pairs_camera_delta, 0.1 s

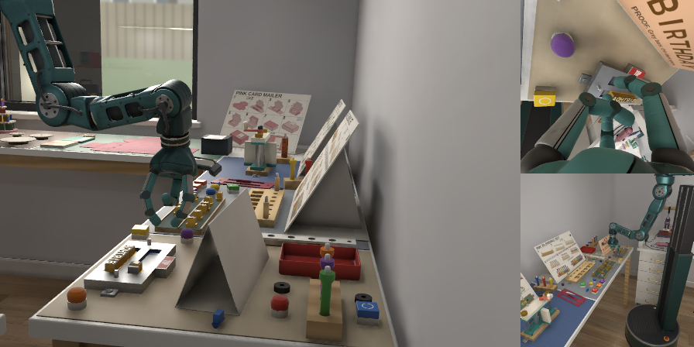R -186 93 1031, -8 97 -23, -9 -24 -97, 31, tips 0 30 107, 18 10 153, -18 11 153. Base. Camera 372, 4 -98 -20

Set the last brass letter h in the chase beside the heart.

position x=+12 y=-13 z=+63 rotation rx=+0.3 ry=+0.0 rz=+0.0 grip=+1 thumb thumb_x=+0 thumb_y=+0 thumb_z=-1 index index_x=+0 index_y=+0 index_z=+0 middle middle_x=+0 middle_y=+0 middle_z=+0
